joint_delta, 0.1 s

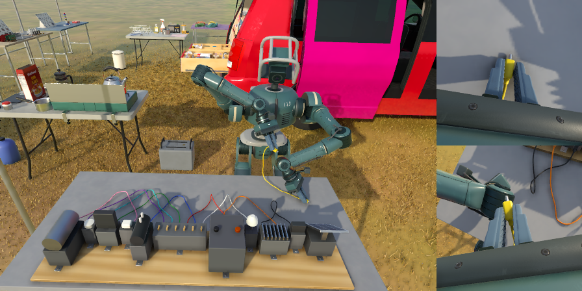R joints 146 34 -123 133 -92 42 67, 396 -43 252, 53 36 -77, 57 -82 0, 12. L joints 88 12 -113 92 -116 100 146, 482 126 16, 31 57 -76, 88 -47 0, 15. Torso joints 312. Base. Camera 1442 -299 894, -85 0 -52, -2 100 2

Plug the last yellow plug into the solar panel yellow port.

R500501500500501500498488 L497496502499503496498485 B500500500
